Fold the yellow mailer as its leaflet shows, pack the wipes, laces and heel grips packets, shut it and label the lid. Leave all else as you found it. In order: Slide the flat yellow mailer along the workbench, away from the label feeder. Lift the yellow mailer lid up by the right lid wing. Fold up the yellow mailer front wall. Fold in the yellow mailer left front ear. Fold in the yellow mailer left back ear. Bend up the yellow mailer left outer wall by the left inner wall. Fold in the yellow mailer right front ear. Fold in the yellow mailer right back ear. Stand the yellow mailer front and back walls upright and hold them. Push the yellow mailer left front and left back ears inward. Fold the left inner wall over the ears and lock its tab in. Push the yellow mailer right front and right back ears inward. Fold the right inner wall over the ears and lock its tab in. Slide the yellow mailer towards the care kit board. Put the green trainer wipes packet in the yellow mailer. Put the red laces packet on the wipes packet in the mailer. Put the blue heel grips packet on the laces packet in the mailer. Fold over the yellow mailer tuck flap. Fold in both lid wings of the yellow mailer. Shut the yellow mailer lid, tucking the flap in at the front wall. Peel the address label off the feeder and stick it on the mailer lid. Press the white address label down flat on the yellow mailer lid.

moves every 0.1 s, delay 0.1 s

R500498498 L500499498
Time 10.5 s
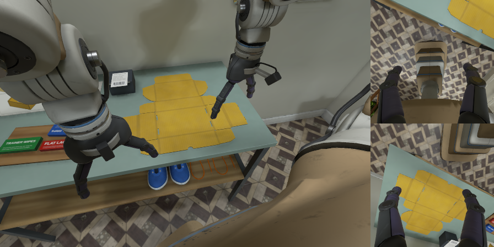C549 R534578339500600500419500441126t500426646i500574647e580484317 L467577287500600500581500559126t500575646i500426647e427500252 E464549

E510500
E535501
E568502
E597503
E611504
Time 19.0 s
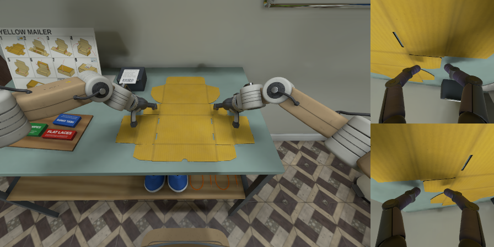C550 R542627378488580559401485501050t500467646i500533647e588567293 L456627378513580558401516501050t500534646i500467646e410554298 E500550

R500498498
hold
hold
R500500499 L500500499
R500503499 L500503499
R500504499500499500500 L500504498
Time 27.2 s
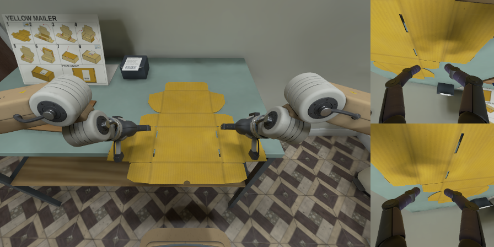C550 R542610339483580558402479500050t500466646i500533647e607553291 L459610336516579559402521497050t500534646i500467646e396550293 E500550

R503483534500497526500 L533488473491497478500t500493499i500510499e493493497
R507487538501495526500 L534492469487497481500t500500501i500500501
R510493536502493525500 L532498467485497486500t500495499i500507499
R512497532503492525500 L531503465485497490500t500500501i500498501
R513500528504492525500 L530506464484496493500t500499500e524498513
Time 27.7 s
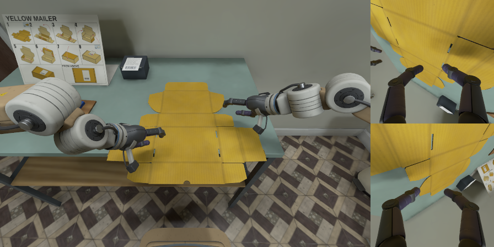C550 R543604357447565554421439497050t500466646i500533647e619557280 L476606322540579547416552484039t500529646i500473646e395547294 E500550

R512503523505493523500 L527508466484495495500e527497512
R510503519506494520500 L524508470486495496500e526501509
R508501515507496517500 L521508474488495496500e520500507
R506500511507498513500 L516506478490495496500e515497505
R504500505505499508500 L509503486494497497500e506496503
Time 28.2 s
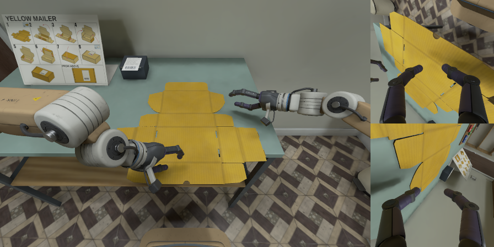C550 R548605369421535550451415483050t500466646i500533647e615564279 L490611305545584530424553463040t500528646i500472647e409547299 E500550

R501498501 Le500499500
hold
hold
hold
hold
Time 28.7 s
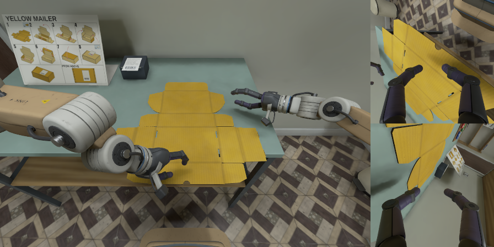C550 R549605371418527551457412478050t500466646i500533647e613566280 L493612302546585527426553458040t500528646i500472647e411546300 E500550

L499499499
L498499499
hold
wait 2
R498499499 L499507499
R497500499 L499514499
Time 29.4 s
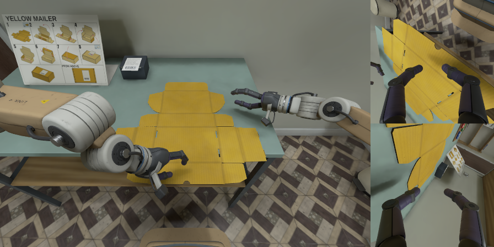C550 R549605371418527551457412478050t500466646i500533647e613566280 L492612302546585527426553458040t500528646i500472647e410546300 E500550

R496501499 L498517499
R496500499 L498517498
R496500499500501500500 L498516498
R497500500 L499515498500500500500
R497500500 L499513498
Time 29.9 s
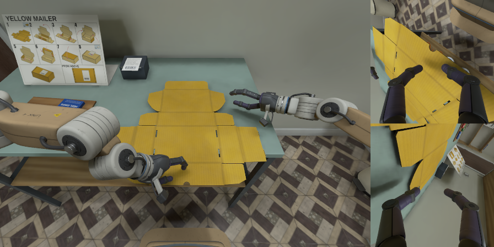C550 R548606372419527551457412479050t500466646i500533647e612567280 L492621302546585527426553458039t500527646i500472647e408554298 E500550

R496499500 L499510499
R489499504 L499505499t500502501
R482500509
R478500512
R478500513 L499499499t500502500
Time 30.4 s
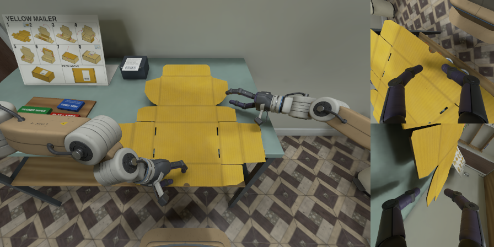C550 R543607374419527551457412479050t500466646i500533647e608568283 L492625302546585526426553458039t500528646i500472647e407558296 E500550

R479500512
R481500509
R484499508
R487499507t500502500i500498500 L500496499
R492499503500500499500t500501500i500499500 L500484500
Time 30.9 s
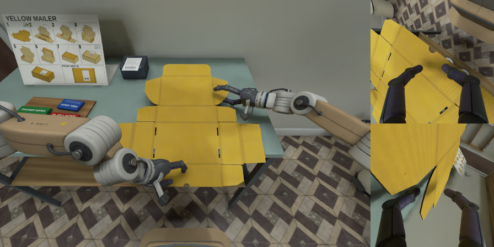C550 R533608381419527551457412479050t500466646i500533647e598567290 L492626302546585526426553458040t500529646i500472647e407558296 E500550

Rt500502500i500498500 L501471504500500499500
Ri500499500 L503468513501500498500
R500498498i500498500 L505474521501500498500t500499500
Ri500499500 L506480527501500497500
Rt500502500i500498500 L507483531502500497500
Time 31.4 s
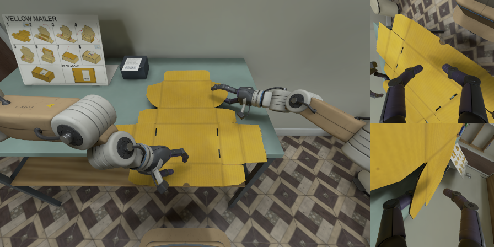C550 R531608382419528551456412479047t500468646i500531647e596567291 L493614307548584527428555458041t500530646i500472647e408550298 E500550

Ri500499500 L508490532502501497500e499495501
R500499498i500498500 L509495533502501497500
R500499498501499500500t500502500i500499500 L510498533502501498500
R500498498i500498500 L510499532501502498500
Ri500499500 L509504530501502498500
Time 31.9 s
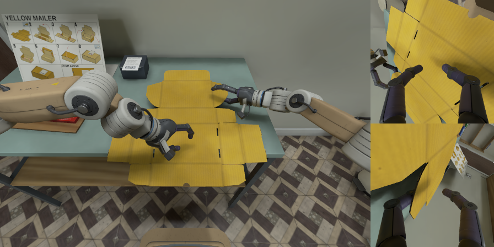C550 R532608382419528551457413478043t500470646i500529647e596567291 L498609325552581529430559461040t500529646i500472647e409548299 E500550

Rt500502500i500498500 L507511526502501498500
R500499498i500499500 L504518514
Rt500501499i500500499 L501522504
Ri500501500 L499518499
R499496498501499499500t500502499i500499500 L499514498
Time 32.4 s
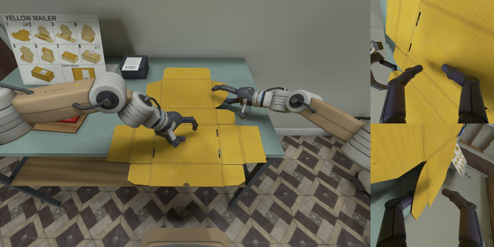C550 R532608382418528551457413478040t500471646i500528646e595567291 L502616336554579528430561463038t500527645i500472647e412552299 E500550

R500490494506495496500t500509498i500491498 L500509498t500506502
R500483488511491494500t500517496i500479494 Lt500509503
R501480485514489493500t500526491i500467486 Lt500511504
R501480483514489492500t500526490i500469485 Lt500513504
R500483483514489492500t500516493i500483491 Lt500514504
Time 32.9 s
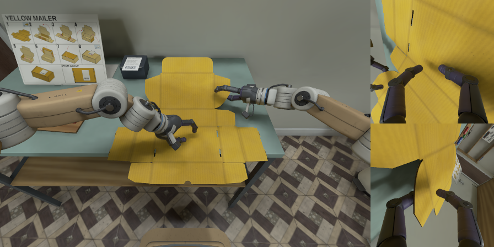C550 R532603378415527546453420462012t500481643i500510641e600564290 L502619337554579529430561463033t500521644i500472647e412554299 E500550

R501485484515489493500t500493504i500513508 Lt500515504
R501486484514490494500t500497503i500508507 Lt500516504
R501487483515489494500t500503500i500500503 Lt500517504
R501490483515490494500t500516494i500483492 Lt500518504
R502491483515490494500 Lt500519503
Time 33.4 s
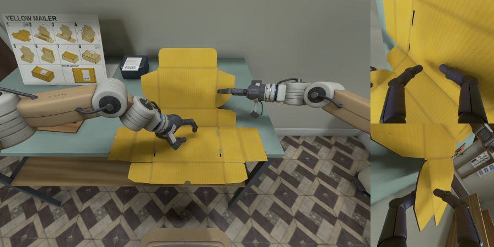C550 R533596370411527537454441433012t500481645i500509644e608559288 L502618337554579529430561463034t500523645i500472647e412554299 E500550

R502491483515490494500t500513494i500485492 Lt500520503
R502493485514490495500t500506497i500494497 Lt500521503
R501495490509494497500t500508497i500493498 Lt500521503
R501497495t500507498i500495499 Lt500522503
Lt500523503
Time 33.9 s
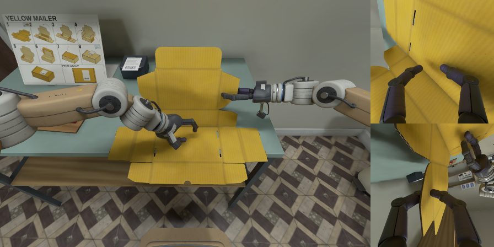C550 R533593362408528529462464415000t500487643i500502641e612556286 L502618337554579529431562463036t500525645i500472647e413554299 E500550

R500498499500500500500t500506498i500496499
R500498498501499500500t500506498 Lt500523503
R500497492507496498500t500509497i500492497
R501495486512492496500t500511495i500489494 Lt500523503
R501495482515490496500t500519491i500479487
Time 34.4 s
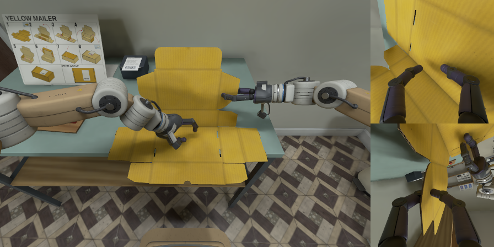C550 R534593361408527528464468412000t500487645i500503643e613555286 L502618337555579529431562463037t500525645i500472647e413554299 E500550

R502496481516490496500t500522488i500474482 Lt500524503
R502497481516491496500t500527484i500469476 L497508497t500524502
R502498481516491496500t500527483i500468474
R502500479517492496500t500529482i500466473
R502501479517494496500 L496505497
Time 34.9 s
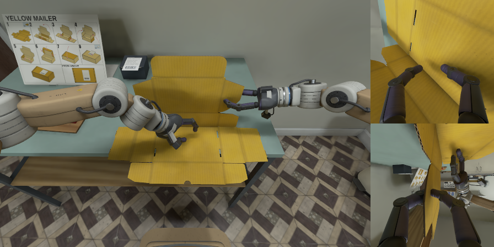C550 R534591352406527519480498402000t500489644i500502642e618553283 L502618337555578529431562463037t500526645i500472647e413554299 E500550

R502501483513496497500t500528483e509495492 L495489496
R502501488509498498500 L490473493500500499500
R502501490506499498500 L479473487502499496500t500514501e469490493
R500502490506499498500 L467481480504499493500t500490500e455496484
R499503491506499498500 L460486477504499492500t500482499e447503475
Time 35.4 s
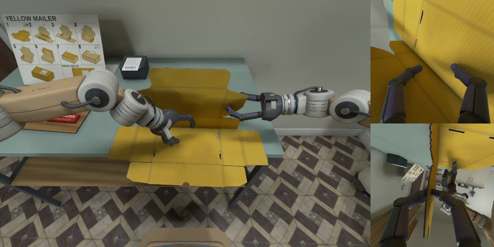C550 R535592344406527519486521403000t500489644i500502642e622551278 L498610334556577530432564463060t500549647i500472647e406550298 E500550

R499503491506499499500 L459488477504499492500t500482499
R500503491505499499500 L460490477504499492500
R500504490506499498500 L462491475504499492500
R501508484510498497500 L466497468505498491500
R501513476514498496500 L471504462506498489500
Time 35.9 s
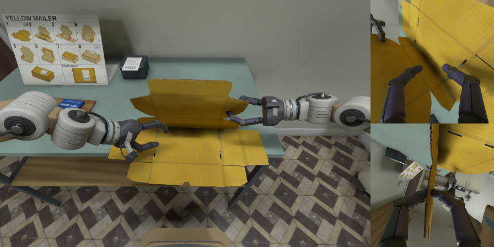C550 R535593340406527521489533406000t500489644i500502642e625551275 L477604323565566538443575467041t500529646i500472647e379552280 E500550

R501518472516498495500 L474507459506498488500
R501521472516498495500 L474507458506498489500
R502525475516499495500 L473507458507498489500
R502525478514499495500 L477507460507498489500
R501516486509499497500 L489507466506496491500
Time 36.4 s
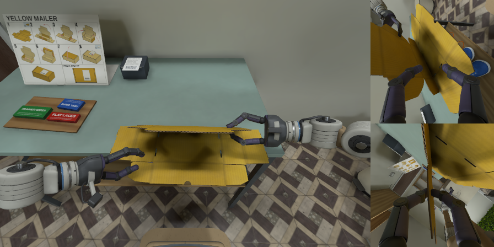C550 R535601328407527525495559420000t500489644i500502642e630554268 L463607303575548547460588474040t500529646i500472647e362555249 E500550

L503508472505494494500
L511510477503494495500
L513511481502495496500
L515513488e512526504
L518515496501500499500
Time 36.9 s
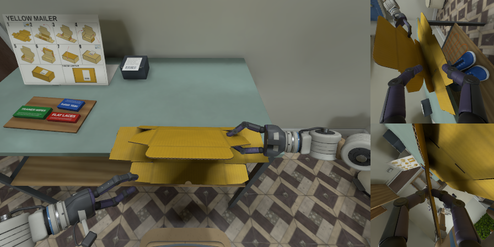C550 R535604324407526527497566425000t500489644i500502643e631555266 L464611289575535556472594478040t500529646i500472647e362562240 E500550

Ri500464471 L519516501501502500500
L519517502500502500500
L518517502500502500500
R500500501497501500500 L517515502500502500500
R500488513489502502500 L510509501
